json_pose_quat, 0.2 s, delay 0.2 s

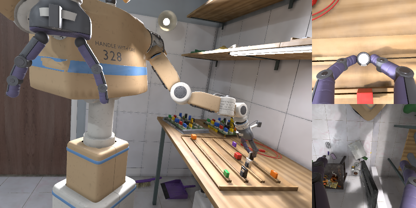R 241 -343 1139, 0 0 -100, 76 64 0, 126, tips 0 -74 146, 0 74 147. L 553 437 852, 40 32 -86, 62 -78 0, 20, tips 0 18 146, 0 -19 146. Base. Camera 546 -554 1204, -47 86 -19, 86 49 11
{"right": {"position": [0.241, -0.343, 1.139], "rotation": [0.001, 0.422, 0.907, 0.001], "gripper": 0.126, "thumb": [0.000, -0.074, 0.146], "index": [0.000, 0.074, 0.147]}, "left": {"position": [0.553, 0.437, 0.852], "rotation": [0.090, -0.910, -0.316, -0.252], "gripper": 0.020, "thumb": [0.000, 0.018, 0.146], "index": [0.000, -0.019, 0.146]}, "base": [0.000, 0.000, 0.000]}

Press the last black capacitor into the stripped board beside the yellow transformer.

{"left": {"position": [0.553, 0.437, 0.867], "gripper": 0.005, "thumb": [0.000, 0.004, 0.139], "index": [0.000, 0.003, 0.137]}}
